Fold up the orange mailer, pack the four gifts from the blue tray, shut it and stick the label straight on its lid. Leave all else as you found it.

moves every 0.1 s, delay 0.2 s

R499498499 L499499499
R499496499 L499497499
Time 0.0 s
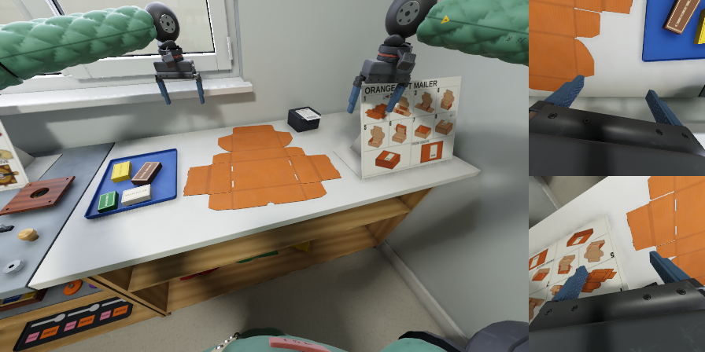C543 R578556380500600500400500494110e673519298 L427561410500600500400500494110e343522317

R499491499e497493505 L499492499e504496505
R499484499e497485505 L500484499e504488505
R499477498e497480505 L500477498e504482505
R499473498e497478506 L499472498e504480505
R499473499e497477506 L499473499e504479505
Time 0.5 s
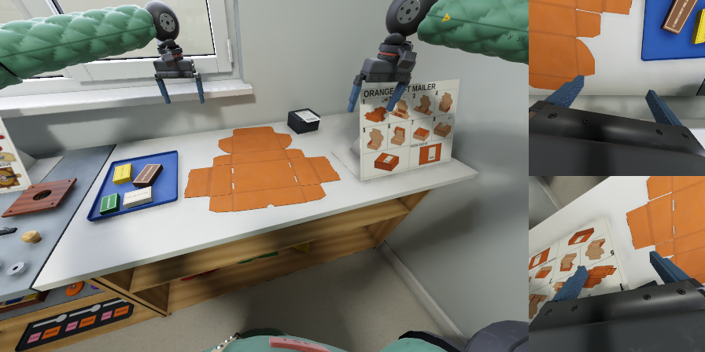C543 R578555380500600500400500494110e672520298 L427560410500600500400500494110e343523317

R499474499e497476506 L499475499e504479505
R499474499e497476505 L499476499e504479505
R499476499e497477505 L499476499e504480505
R499477499e497478505 L499477499e504480505
R499476499e497478506 L499477499e504480505
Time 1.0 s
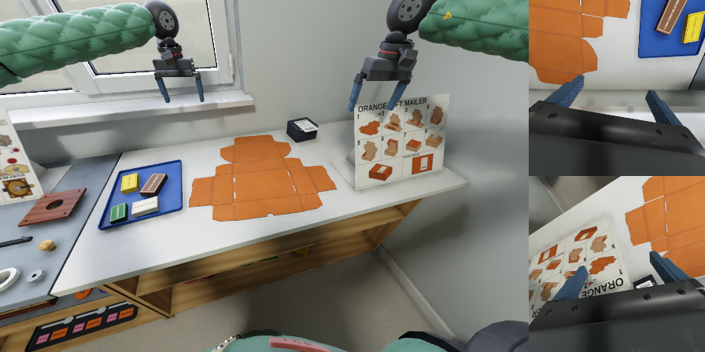C543 R578554380500600500400500494110e672520298 L427559410500600500400500494110e343523317

R499476498e497478506 L499477499e504481505
R499475499e497477505 L499476499e504479505
R499477499e497478505 L499477498e504481505
R499479499e497479506 L499479498e504482505
R499483498e498480505 L499483499e503483505
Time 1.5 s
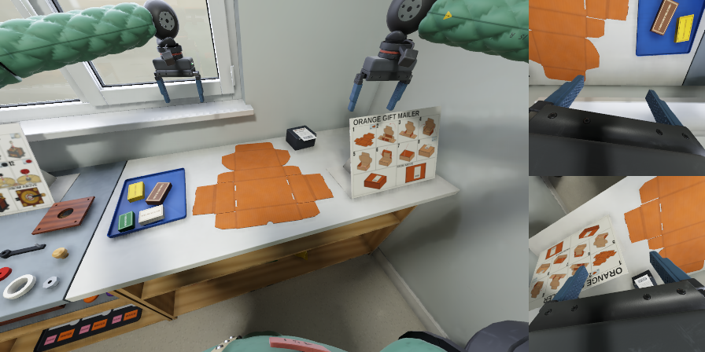C543 R578554380500600500400500494110e672520298 L427559410500600500400500494110e343523317

R499489499 L499490499e503491505
Le504499505
R499499499
hold
hold
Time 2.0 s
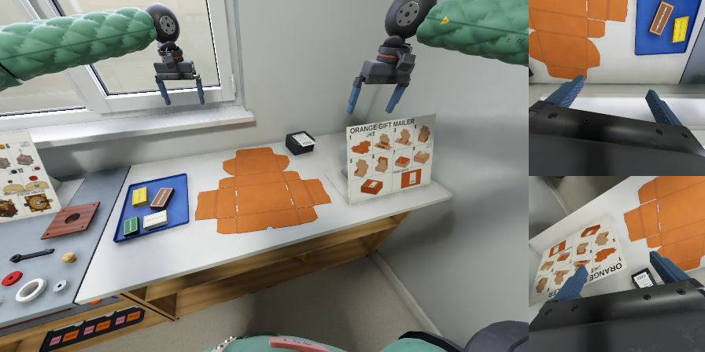C543 R578556380500600500400500494110e673519298 L427561410500600500400500494110e342523317

hold
B496500500
B487501500
B475503499
B462504499
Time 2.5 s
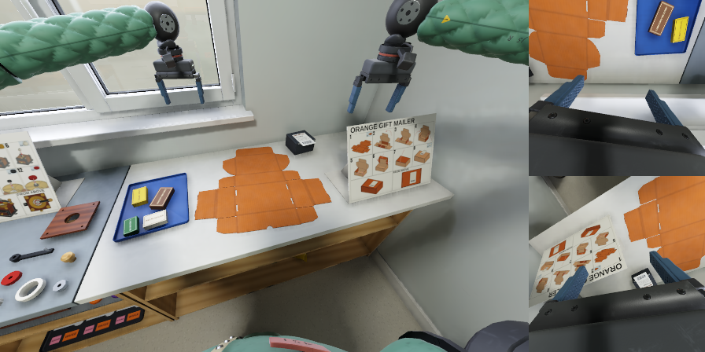C543 R578556379500600499400500494110e673519298 L427561410500600499400500494110e342522316

B450505499
B442506499
B437507498
B433507498
B434507498
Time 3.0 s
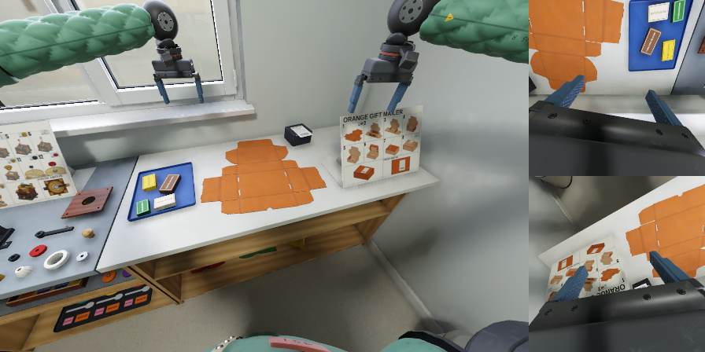C543 R578555378500600500400500494110e673519300 L427560409500600500400500494110e342522319

B437507498
B442506499
B450505499
B461504499
B474503499
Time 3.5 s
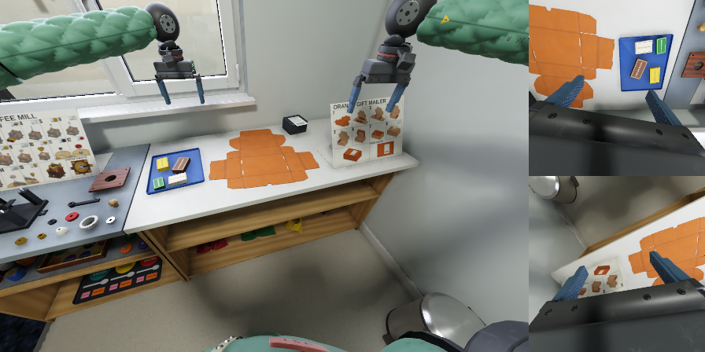C543 R578556380500600500400500494110e673519301 L427561410500600500400500494110e343523320

B486501500
hold
hold
hold
hold
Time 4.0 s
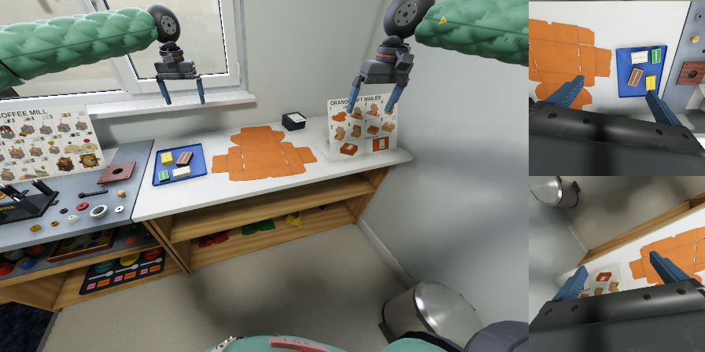C543 R577556381500600499400500494110e672519299 L427561411500600500400500494110e343523318

hold
hold
hold
hold
L499499499
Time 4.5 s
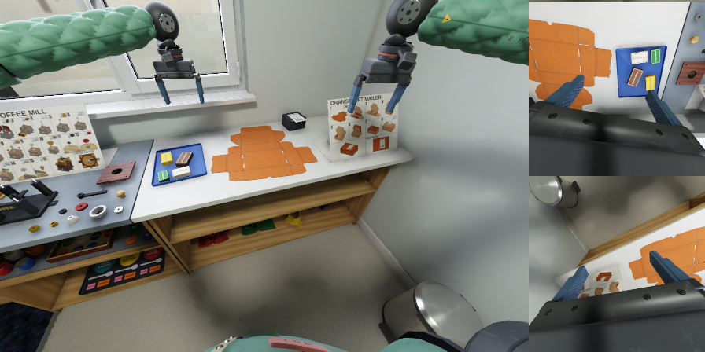C543 R578556380500600500400500494110e673519298 L427560410500600500400500494110e342522317

R497498499 L499498498
R494498499500501502500
R489499500499502504500
R485501503498504506500
R480502505497505507500e490497515
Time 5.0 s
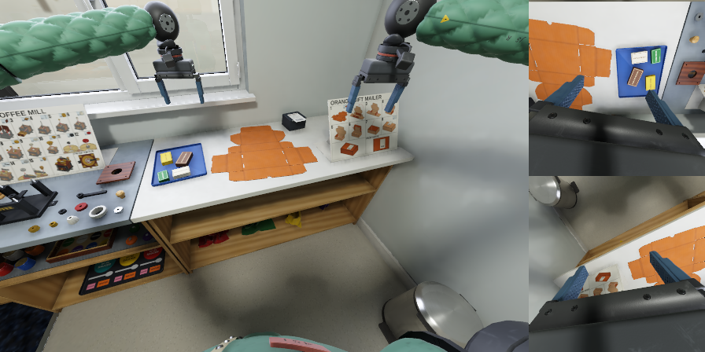C543 R576556380498600499400498495110e672519298 L427561410500600500400500494110e342522316

R475501506497506509500e489495515
R471500507496507510500e488496517
R467500508495508512500e486497520
R462500510494510513500e485498522
R458499511492512515500e483499524
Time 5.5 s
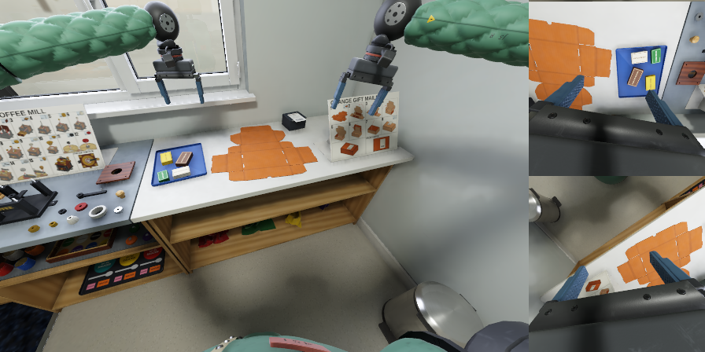C543 R564557383483598494402483506110e669518303 L427560410500600500400500494110e342522316

R454498513491514516500e482500525
R451496515489515517500e480500527
R447493518488517518500e478501529
R446492521486519519500e477502529
R443489525484522520500e474503531
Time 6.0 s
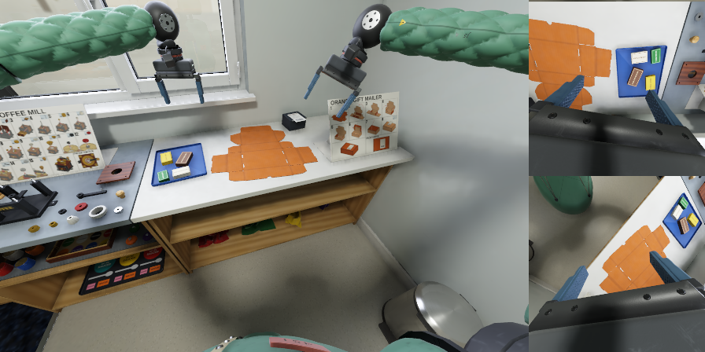C543 R542557390455588486414461533110e662517313 L427561410500600500400500494110e342522316

R442488530481524521500e472505532
R443487534479525521500e470506533
R444486539477526521500e469508533
R446486544475527520500e467510534
R448488550472529520500e465512534
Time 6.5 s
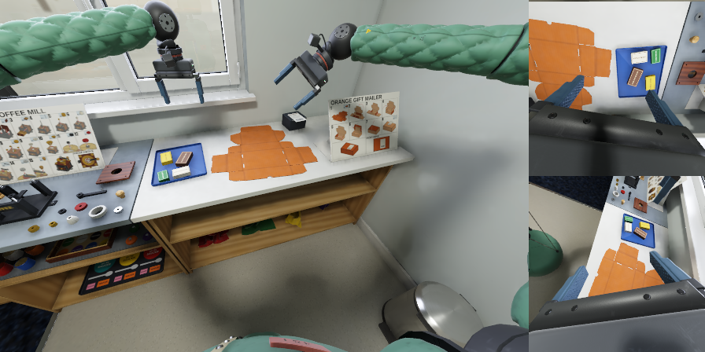C543 R512552406422561487452456576110e650517326 L427561409500600500400500494110e343522316

R452491556470530521500e463514534
R456495561468531521500e462517533
R461500566466533521500e459520534
R467507567465533520500e458520532
R473514569462534521500e456521531
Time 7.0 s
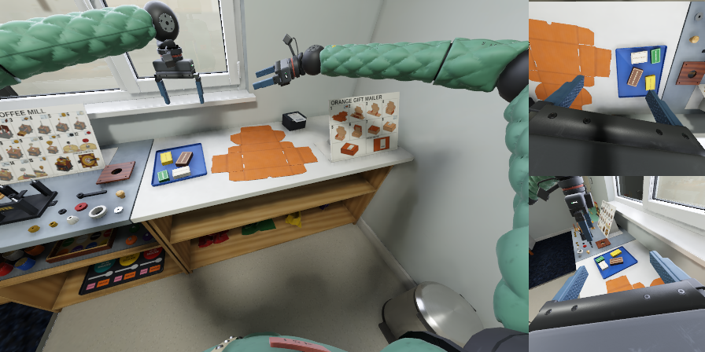C543 R487548435404528510510499600110e634520341 L427561409500600500400500494110e343522316

R480520565462533521500e458523528
R486525560461532521500e459525526
R492526553460530522500e461525523
R498527546460529524500
R502526538460528525500
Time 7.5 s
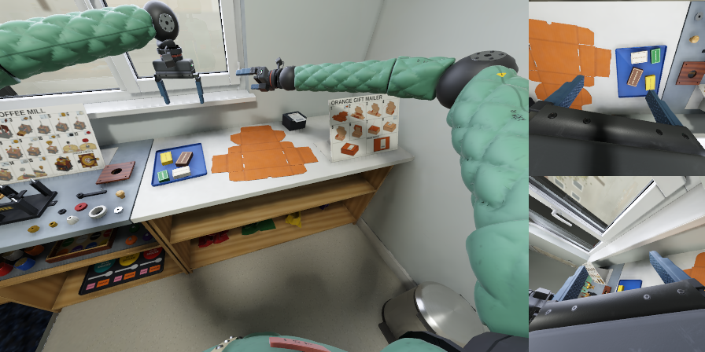C543 R475559469415516550546569556110e615528353 L427561409500600500400500494110e343522315

R505525531459527527500e471519514
R506522524460525528500e475520512
R506525518460524528500
R505523513461523528500
R504526508460524528500e476513509
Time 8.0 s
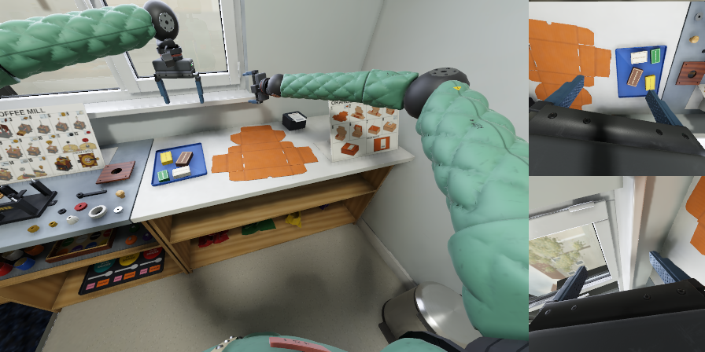C543 R476572486435527571512596475110e604537359 L427561409500600500400500494110e343522315

R503528504461524527500e476510508
R503531500461524524500e475510508
R504533497460524521500e474512508
R505535494460525517500e471514509
R508535491461524511500e470515508
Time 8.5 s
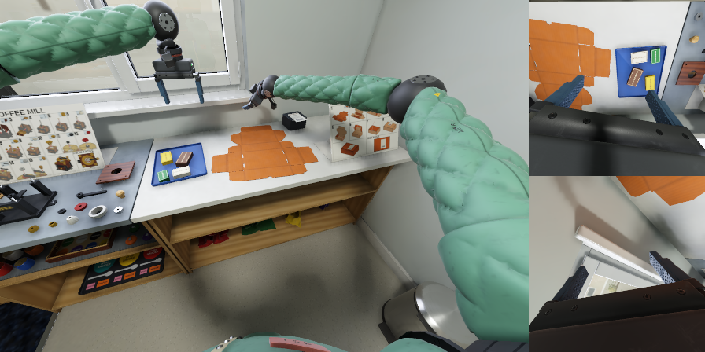C543 R478587490448551569452549427110e597541362 L427561409500600500400500494110e343522315

R509533487465521506500
R510528484468518503500
R510523481470516501500
R509519479473514500500
R508515478475512499500e472512506
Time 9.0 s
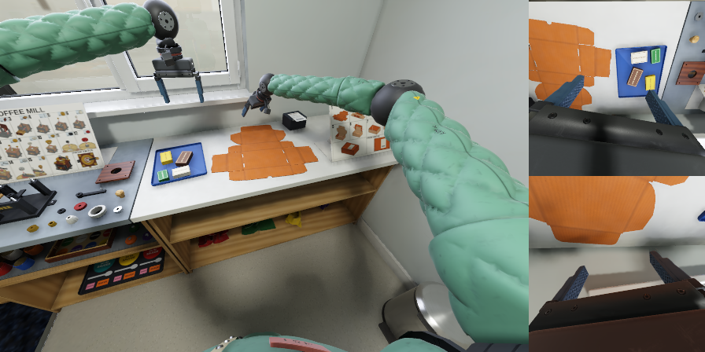C543 R482604485461581543420494440110e587544365 L427560409500600500400500494110e343522315

R506511478476510499500e470511506
R504507477477509498500e469510505
R503505477479508498500e471511504
R502502477480507499500e472511504
R503500478482506499500
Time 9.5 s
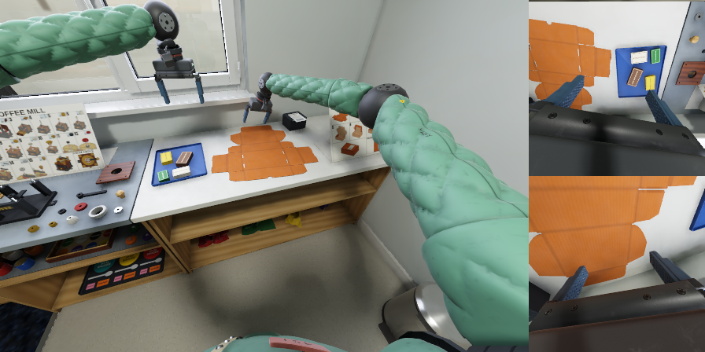C543 R484612474469594511410474464110e580547366 L427561409500600500400500494110e343522315

R502498480484505499500
R501497481485504499500
R501496483487503499500
R501496484488503499500
R501495487490503499500
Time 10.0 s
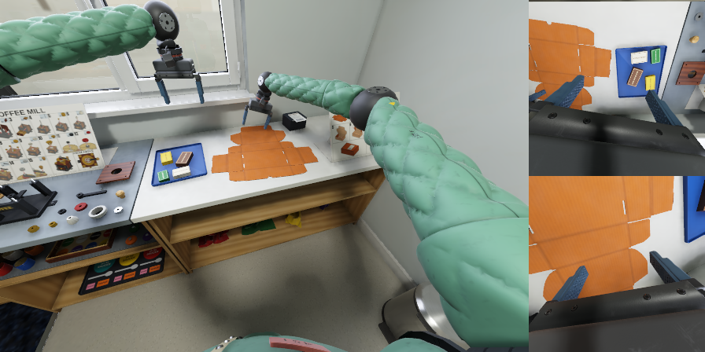C543 R485613464470594485407468482110e575549367 L427561409500600500400500494110e343522315

R501495489491502499500
R501496490493501499500
R501497492495501500500e479506502
hold
R501497497499500500500
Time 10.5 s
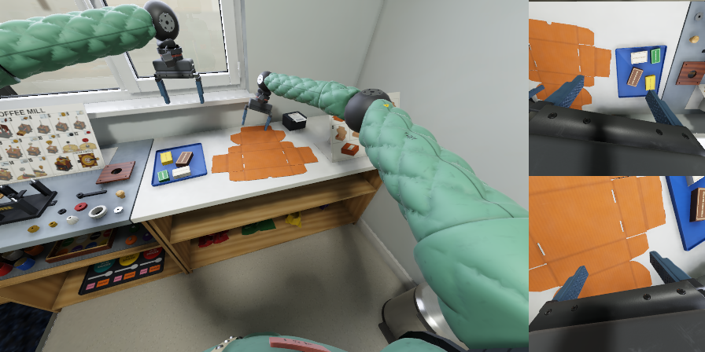C543 R485611458471591471406467491110e572550367 L427561409500600500400500494110e343522315

hold
hold
hold
R501503499500500500486 L509505494502499500494
R501508498500500500460 L518513487504498501483
R501514498500500500467 L528521480506497502500
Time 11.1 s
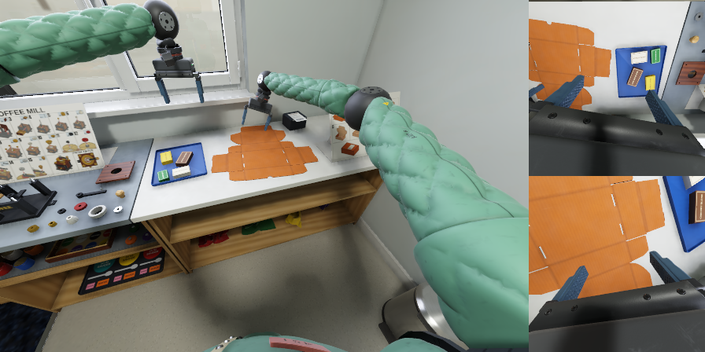C543 R485610458471591470406467492110e571549367 L427560409500600500400500494110e343522315

R502518498500500500461 L536527475508497502488e504508507
R502521498 L540531473509497501500e506508509
R502521498500500500466 L539531473509496501488
R502521498 L540532472508496501500
R501521498501500500480 L540531472508496502489
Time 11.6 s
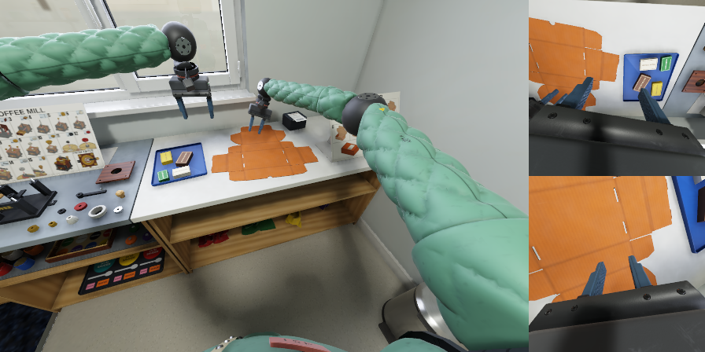C543 R485619458471591470406467492041e570554367 L441572399497599511401498489081e343524316

R502516499 L540531473509496502500
R502510499 L539531473509497501488e520508520
R502504498 L540531472509497501500
L539530472508496501488
L540531472508496502500
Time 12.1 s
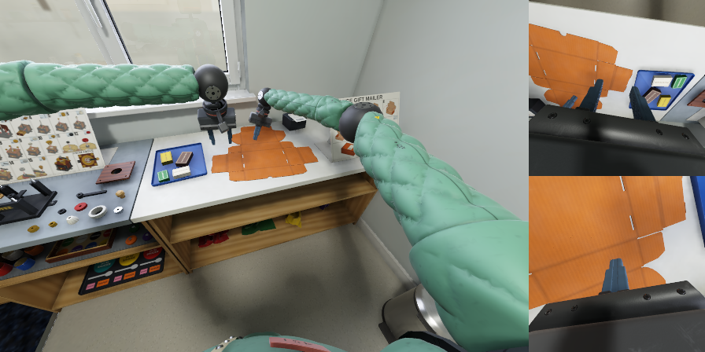C543 R485629458471591470406467492000e570559367 L462590386493596527402498482046e349527323

R500499499 L539531473509496502489
L540532472509497502500e541514531
L539532473509497501488e544516530
L540531473509496501500e549519531
L540532472508496501489e552522530
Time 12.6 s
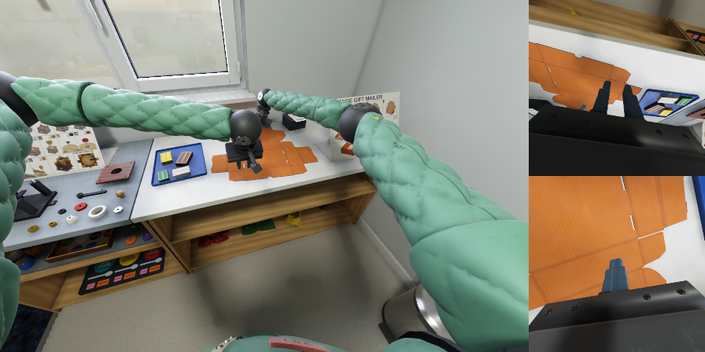C543 R485629458471591470406467492000e569560367 L481607372487591541403498475023e366532337

L538531473508496502500
L535529474508497502500
L523517483505498501500
hold
R500498498500500500500
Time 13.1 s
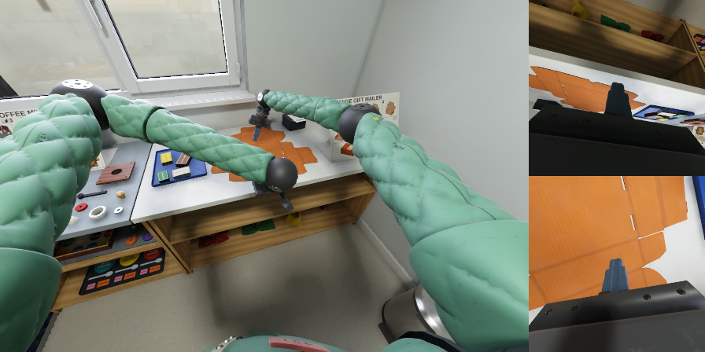C543 R484630457471591470406467492000e569560367 L501624359482583553405500468000e394542352

L498499499
hold
R500498499
L500498499
L500498498
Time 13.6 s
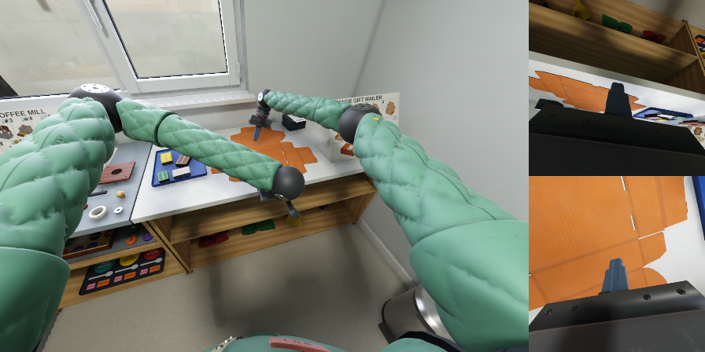C543 R485630457471591470406467492000e569560367 L503626357481582554406500467000e397544354

R500498498 L500498498
hold
hold
R499503498 L500500499
R498508498 L500501499
R497514498500501500500 L500502499
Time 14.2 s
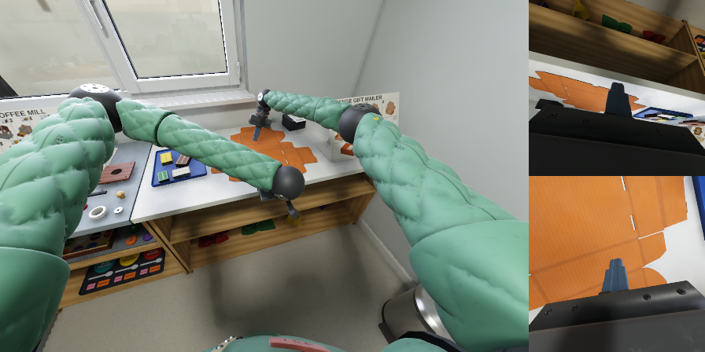C543 R485630457471591470406467492000e569560367 L503626357481582554405500467000e397544353

R497517499 L499502499
R498518498500501500500 L499503499
R499516498e479515500 L499503499
R500513499e480513500 L500503499e499503501
R500509496e484512500 L500503499
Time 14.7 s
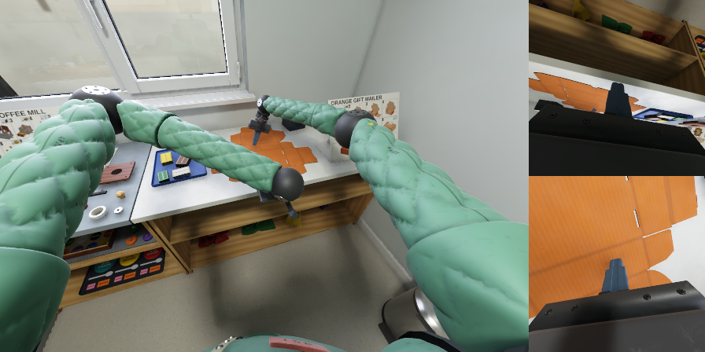C543 R483638457470591470406467493000e567565367 L503627357481582554406500467000e397545353

R503505484e505508499 L500503499
R505504469e526504497 L499504499
R507503461e535503495 L500504499
R507503460e531504495 L500503499
R507504460e529503494 L499503499
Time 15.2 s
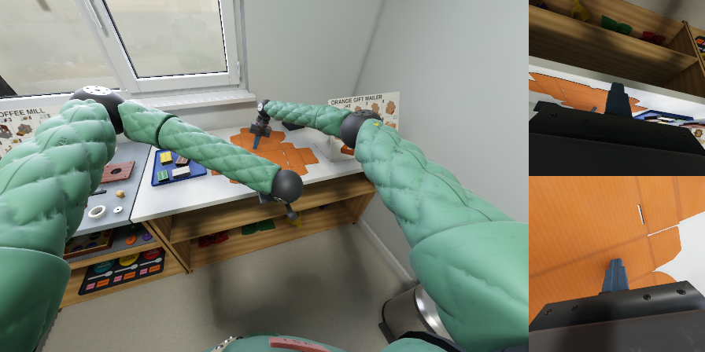C543 R484641452470591471406467493000e574564367 L502629357481582554405500467000e397545354

R507504460e525503495 L499503500
R506503461e523504494 L499504499
R505503465e518506495 L499504499
R503504478e506506498 L499504499500501500500
R501502491 L499503500
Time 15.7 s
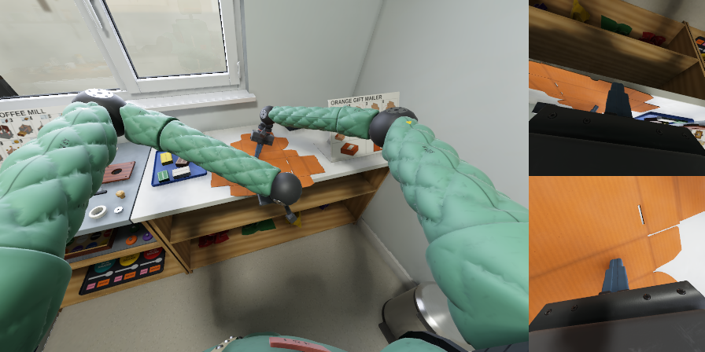C543 R488641434470591471406467493000e593561364 L502632357481582554405500467000e397547354

R499495497 L498503499
R502488499499499500500 L498503499
R520487505499497500500 L499503499
R540490512500494500500e508503498 L500503499
R552494516500492500500e509503498 L500503498
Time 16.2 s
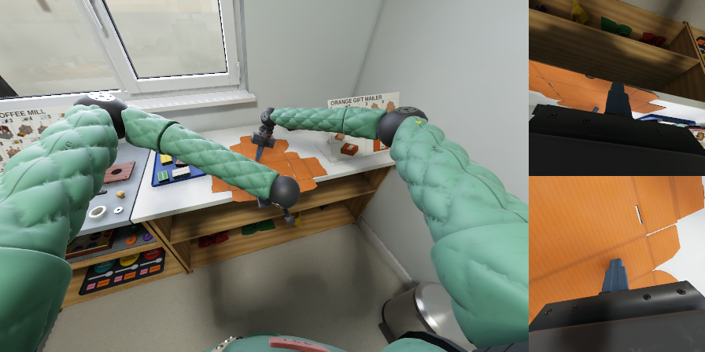C543 R489640429470591470406467493000e598560362 L501635357482582554405500468000e396549354

R549495515500491500500e506503498 L499503499
R541495513500493500500 L498503499
R529498509500495500500 L498504499
R515505504500497499500 L498504499
R505510501 L498503499
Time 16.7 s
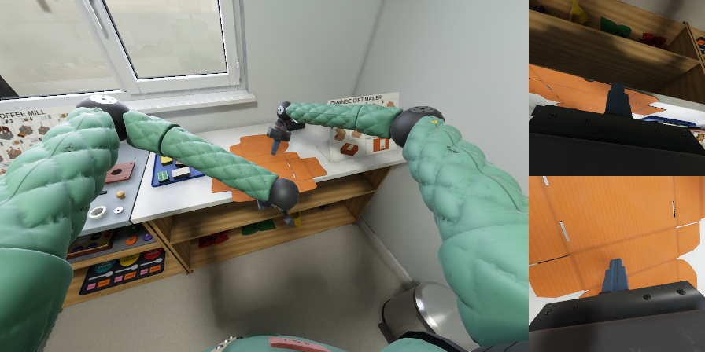C543 R511637436474591467408466481000e606559359 L501637357482582554405500468000e396551354

R499513499 L499502499
R499511499 L499501499
R499506499 L500500499
hold
hold
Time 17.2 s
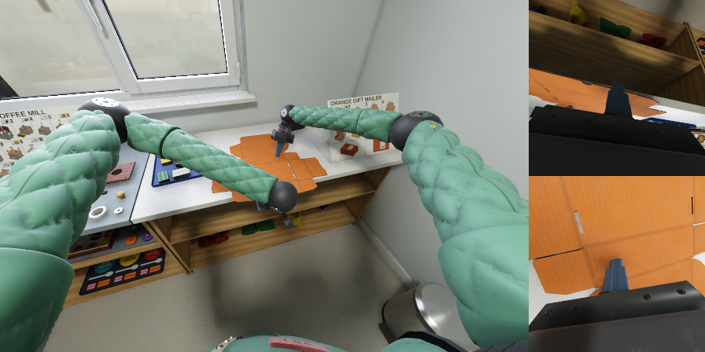C543 R515642438475591466408467479000e606562359 L501639357482582554405500468000e396552354

hold
L499499499
hold
L498499498
hold
L499498499
hold
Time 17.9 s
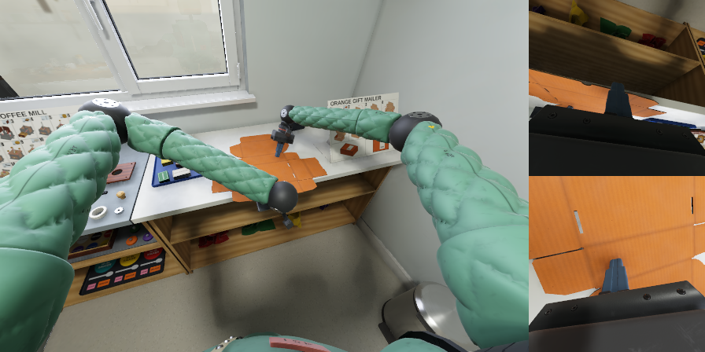C543 R515642438475591466408467479000e605563360 L500640358482582554405500468000e396552354

hold
L490505503501503500500
L480511507501506500500
L475514510500508500500
L477515510500508500500e471502489
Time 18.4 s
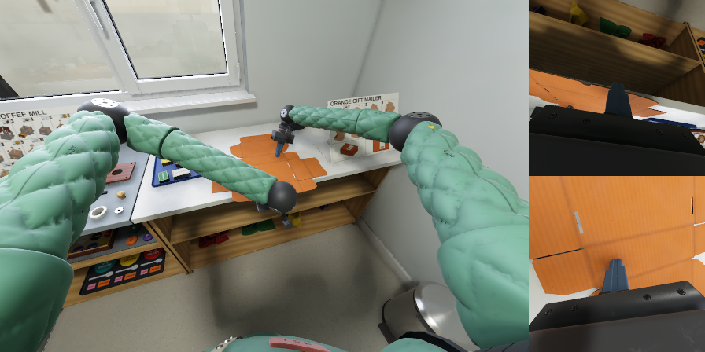C543 R514642438475591466408467479000e605563360 L499640358482582555405500470000e394552354

L484518514500505500500e481505493
L491518516e491507497
L497506512
L499487505
L500472501
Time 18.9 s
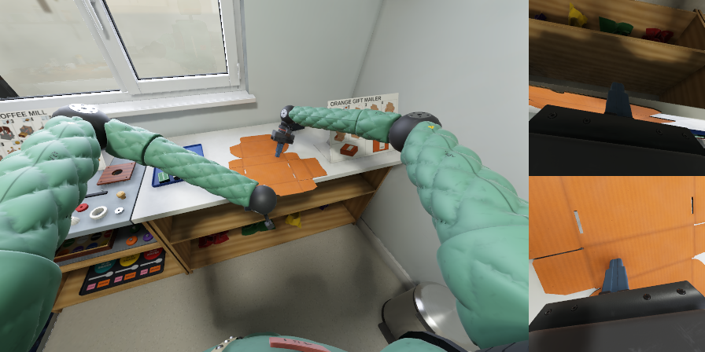C543 R515642438475591466408467478000e606563360 L490649365488582556402500479000e383554349

L499464502e492479496
L498456507e491470495
L497451512e490467493
L496447518e488468491
L495449523e485471489
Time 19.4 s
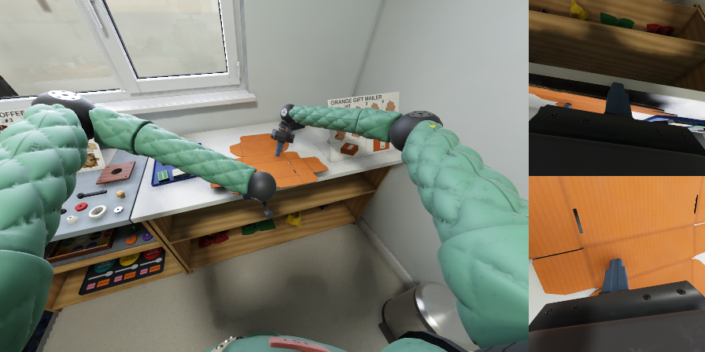C543 R515641438475591466408467479000e606562360 L489636367488582556402500479000e380544347

L495457524e487476490
L495468521e492485493
L496474519e494489495
L495474520e495491495
L495477520e494493495
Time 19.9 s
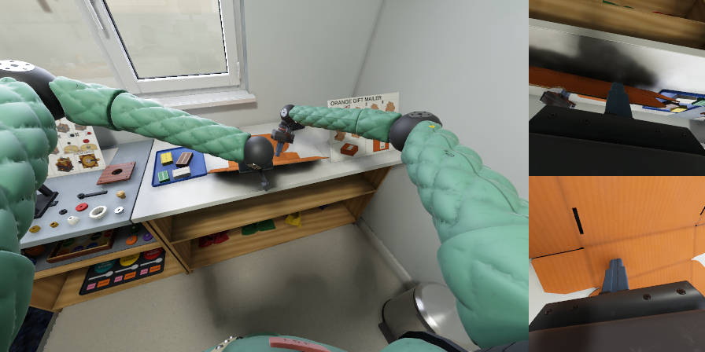C543 R515642438475591466408467479000e606563360 L487614378488582556402500479000e374530343

L495479522e495494496
L495480523e497495497
L495481523e496495497
L494482526e498497498
L493484529e499499499
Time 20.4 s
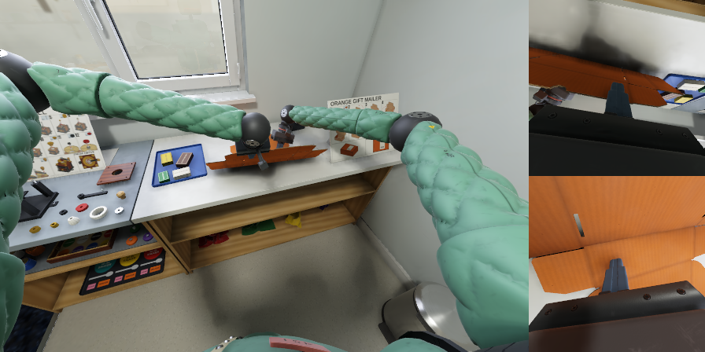C543 R515642438475591466408467479000e606563360 L485603389488582556402500479000e372525340

L494485530e499500500
L495487525e501501501
L498494506
L502503486
L505510474
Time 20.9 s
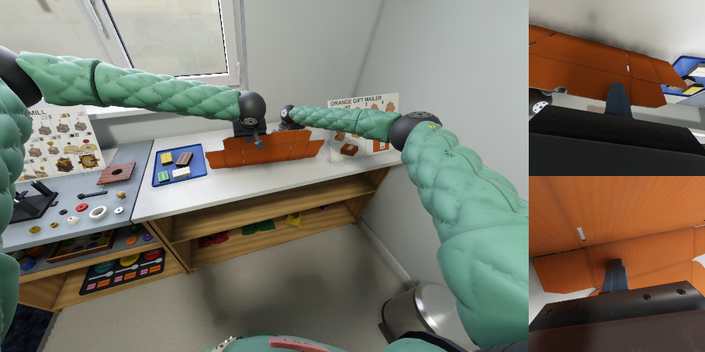C543 R515642438475591466408467479000e606563360 L482595404488582556402500479000e371521338

L506513473e502507504
L506514473
R501501497500500500526 L506513473
R501491497 L505516473
R500480496500500499540 L504518475
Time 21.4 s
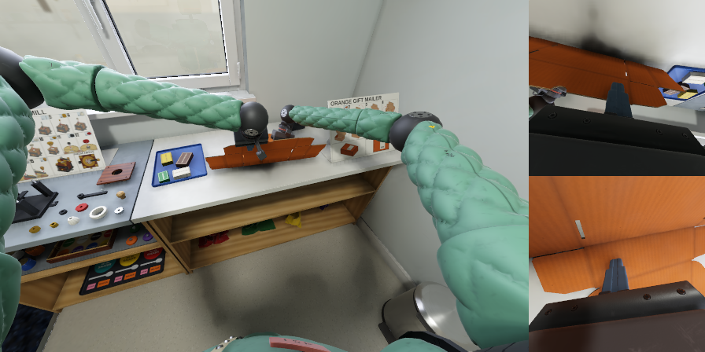C543 R515642438475591466408467478000e606563360 L484600393488582556402500479000e371523339

R498477486503503497500 L505519476e507512507
R495479475506505495524 L505519475e507512507
R495484468508506494500 L505519477e507515507
R494487468508505494514 L504523479e505518507
R494491470508503493500e506484495 L503525481e508519508
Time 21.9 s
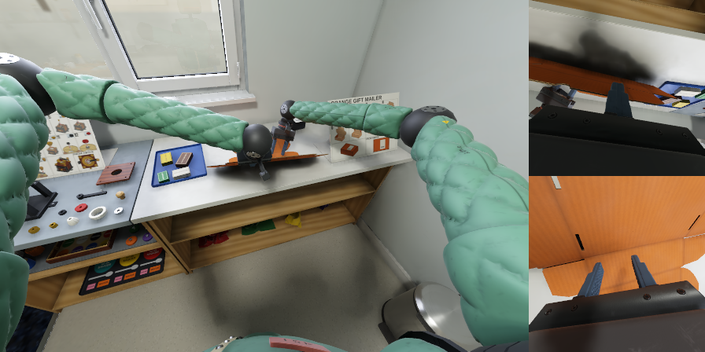C543 R514635432477593471406471481054e612557357 L487610380488582556402500479000e373528341

R495495472507501493514e504486499 L503525482e505519507
R496497471507499493500e502489499 L503526484e506521507
R496500470507499493528e499491499 L502527486e507522507
R496509472510499491500 L502527487e505523506
R496521477512499490500 L502528486e506523506
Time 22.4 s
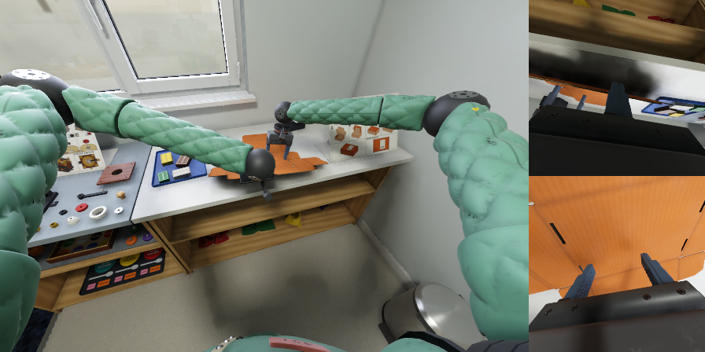C543 R512631418488598486403485482082e619547354 L489623371488582556402500479000e377536345

R497524486509499493500 L501529489e505524505
R498520495 L501529493e506523505
R500519498 L501531495e504524504
R500515499 L501529496e504523503
R500511498 L499529497e503522502
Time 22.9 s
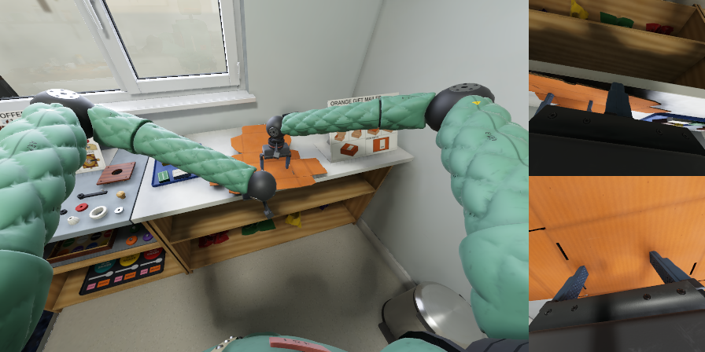C543 R511641409500600500402500479110e618544355 L490639366488582556402500479000e381547348

Re495511503 L499522500e502517501
L499515501e501511501
hold
hold
hold
